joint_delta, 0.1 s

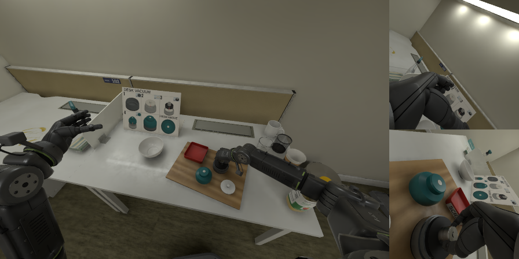R joints 35 46 -59 90 55 -37 -31, 540 -201 74, 28 -16 -95, 48 88 0, 14, tips 12 20 104, 13 57 105, 5 36 56, -8 33 51, -17 33 46. L joints 7 19 22 144 38 -70 86, 476 254 459, 67 -73 -11, -73 -68 4, 81, tips 13 10 103, 18 -89 104, 3 -89 105, -11 -90 102, -24 -88 86. Torso joints 794. Base. Camera 134 -9 719, 72 -8 -69, -11 -99 0

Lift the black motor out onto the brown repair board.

R503503501503503495501486t503520494i503482494m500500498r500500498l500500498 L501500500500500500500500 B500500500
